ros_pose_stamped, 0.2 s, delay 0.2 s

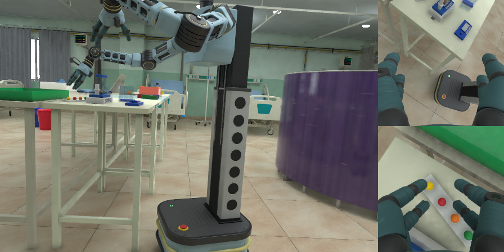R 668 -387 869, 51 17 -84, 29 -96 -2, 37, tips 19 -27 131, 19 26 131, -19 26 131, -19 -26 131. L 479 130 1065, 0 -77 -64, -90 -27 33, 112, tips 19 66 131, 19 -66 131, -19 -66 131, -19 66 131. Base. Camera 503 1279 896, -30 -95 -14, -95 29 6
right_pose: {position: {x: 0.6684, y: -0.3872, z: 0.8692}, orientation: {x: -0.949, y: -0.136, z: -0.278, w: 0.052}}
right_gripper: {position: 0.0371}
right_thumb: {thumb_x: 0.0186, thumb_y: -0.0269, thumb_z: 0.1313}
right_index: {index_x: 0.0186, index_y: 0.0264, index_z: 0.1307}
right_middle: {middle_x: -0.0186, middle_y: 0.0264, middle_z: 0.1307}
right_ring: {ring_x: -0.0186, ring_y: -0.0264, ring_z: 0.1307}
left_pose: {position: {x: 0.4791, y: 0.1304, z: 1.0652}, orientation: {x: 0.766, y: -0.486, z: 0.224, w: 0.358}}
left_gripper: {position: 0.1117}
left_thumb: {thumb_x: 0.0186, thumb_y: 0.0661, thumb_z: 0.1310}
left_index: {index_x: 0.0186, index_y: -0.0662, index_z: 0.1310}
left_middle: {middle_x: -0.0186, middle_y: -0.0662, middle_z: 0.1310}
left_ring: {ring_x: -0.0186, ring_y: 0.0662, ring_z: 0.1310}
base: {forward: 0.0000, left: 0.0000, turn_left: 0.000}

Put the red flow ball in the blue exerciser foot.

right_pose: {position: {x: 0.6704, y: -0.3874, z: 0.8464}, orientation: {x: -0.952, y: -0.128, z: -0.275, w: 0.036}}
right_gripper: {position: 0.0372}
right_thumb: {thumb_x: 0.0186, thumb_y: -0.0267, thumb_z: 0.1306}
right_index: {index_x: 0.0186, index_y: 0.0259, index_z: 0.1303}
right_middle: {middle_x: -0.0186, middle_y: 0.0259, middle_z: 0.1303}
right_ring: {ring_x: -0.0186, ring_y: -0.0259, ring_z: 0.1303}
left_pose: {position: {x: 0.4793, y: 0.1303, z: 1.0651}, orientation: {x: 0.765, y: -0.486, z: 0.224, w: 0.358}}
